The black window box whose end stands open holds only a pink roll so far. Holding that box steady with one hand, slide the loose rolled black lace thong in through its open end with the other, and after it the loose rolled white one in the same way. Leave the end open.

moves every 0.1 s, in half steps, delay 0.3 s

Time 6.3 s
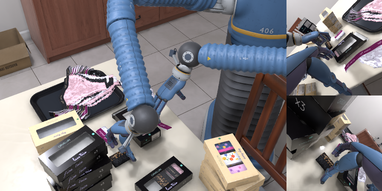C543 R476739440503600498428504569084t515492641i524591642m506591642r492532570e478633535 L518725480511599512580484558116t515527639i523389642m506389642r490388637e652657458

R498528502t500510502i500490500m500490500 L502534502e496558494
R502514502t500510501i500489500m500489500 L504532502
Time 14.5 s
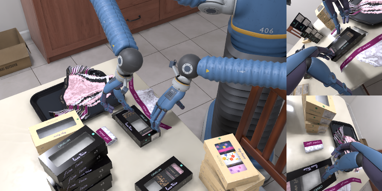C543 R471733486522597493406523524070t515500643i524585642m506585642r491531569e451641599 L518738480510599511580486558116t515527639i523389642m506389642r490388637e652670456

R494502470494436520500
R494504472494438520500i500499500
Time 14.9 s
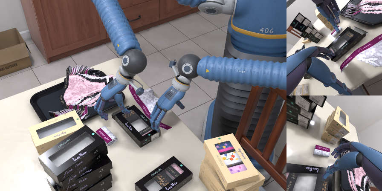C543 R468733479509600501403508478070t515500643i524585642m506585642r491531570e452639597 L518738480510599511580486558116t515527639i523389642m506389642r490388637e652670456

R478522472494470508500 Lm500500501
R476524476496480506500
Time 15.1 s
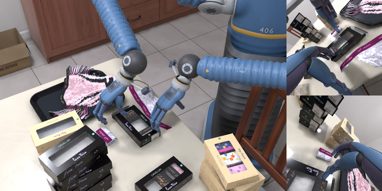C543 R467734476501600500410501457070t515500643i524585642m506585642r491531570e451640598 L518738480510599511580486558116t515527639i523389642m506389642r490388637e652670456

R478520482496488504500
R488512492496494502500
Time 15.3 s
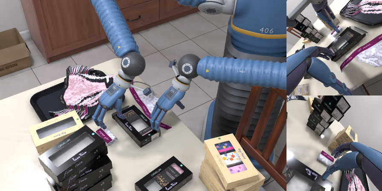C543 R464736473497600498417496444069t515500643i524585642m506585642r491531570e450642599 L518738480510599511580486558116t515527639i523389642m506389642r490388637e652670456

R496502498498498500500
hold
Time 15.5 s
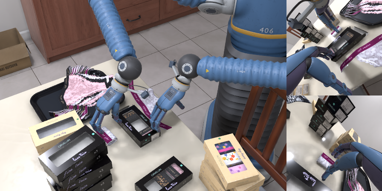C543 R462739470495600497422494438069t515500643i524585642m506585642r491531570e450643598 L517738480510599511580486558116t515527639i523389642m506389642r490388637e652670456

R502494502
R502498502
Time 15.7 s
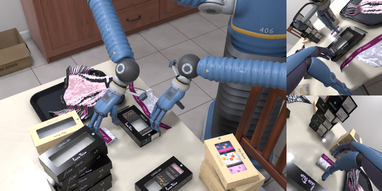C543 R460740469494600496423493437069t515500643i524585642m506585642r491531570e450644598 L517738480509599511580486558116t515527639i523389642m506389642r490388637e652670456

R504506502
R504516502
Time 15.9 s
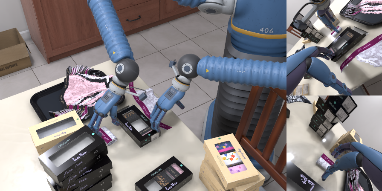C543 R460740469495600496423493437069t515500643i524585642m506585642r491531570e450644598 L517738480510599511580486558116t515527639i523389642m506389642r490388637e652670456

R504522502
R502522500
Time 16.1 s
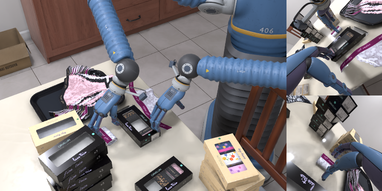C543 R460741469495600496422493437069t515500643i524585642m506585642r491531570e450644598 L518738480510599511580486558116t515527639i523389642m506389642r490388637e652670456

R502518500 Lm500499501
R502516502
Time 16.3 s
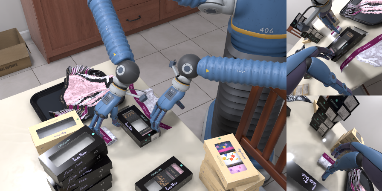C543 R461743469495600496422493437069t515500643i524585642m506585642r491531570e450644598 L518738480510599511580486558116t515527639i523389642m506389642r490388637e652670456

R502510502
hold
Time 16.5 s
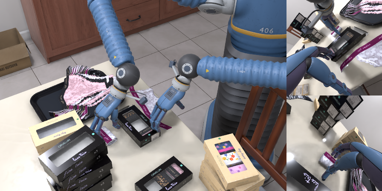C543 R461746469495600496422493437069t515500643i524585642m506585642r491531570e450645596 L517738480509599511580486558116t515527639i523389642m506389642r490388637e652670456

hold
hold
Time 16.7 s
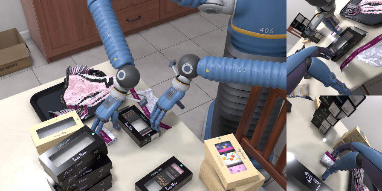C543 R461748469495600496422493437069t515500643i524585642m506585642r491531570e450645596 L518738480509599511580486558116t515527639i523389642m506389642r490388637e652670456

Rt500504500i500497500m500497500 Lm501499500
R500498502t500507501i500493500m500493500
Rt500509501i500490500m500490500
R502498502t500510501i500489500m500489500
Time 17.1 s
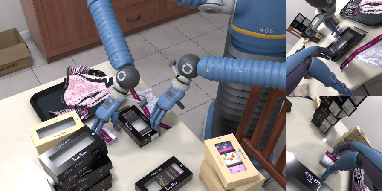C543 R461748469495600496422493437069t515500643i524585642m506585642r491531570e450645595 L518738480509599511580486558116t515527639i523389642m506389642r490388637e652670456

Rt500511501i500489500m500489500
Rt500511500i500489500m500489500
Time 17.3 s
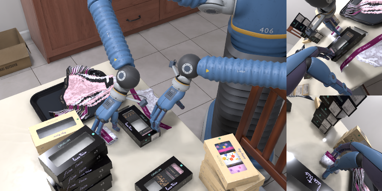C543 R460748469495600496422493437062t515505643i524582642m506582642r491531570e450646595 L518738480510599511580486558116t515527639i523389642m506389642r490388637e652670456

Rt500512500i500489500m500489500 Lm500499501
Rt500505500i500489500m500489500
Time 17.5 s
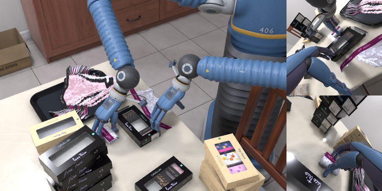C543 R460749469495600496422493437049t515510644i524574642m506574642r491531570e450646595 L518738480510599511580486558116t515527639i523389642m506389642r490388637e652670456

Rt500505500i500494500m500494500
Rt500501500i500499499m500499499
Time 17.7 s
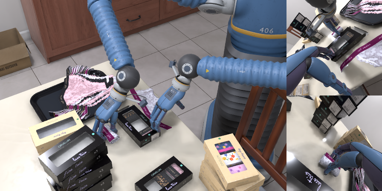C543 R460749469495600496422493437036t515516644i524568642m506568642r491531570e450646595 L518738480510599511580486558116t515527639i523389642m506389642r490388637e652670456

R502482500t500506500i499498499m500498498r500501498
R502466502t500506500r500500497
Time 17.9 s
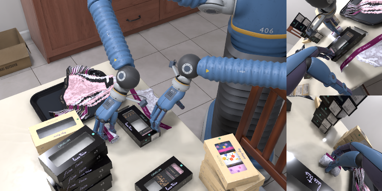C543 R460748469495600496422493437025t515521644i524561643m506561643r491531570e450646595 L518738480510599511580486558116t515527639i523389642m506389642r490388637e652670456

R504450506m500497499r500500496
R504444510r500500496
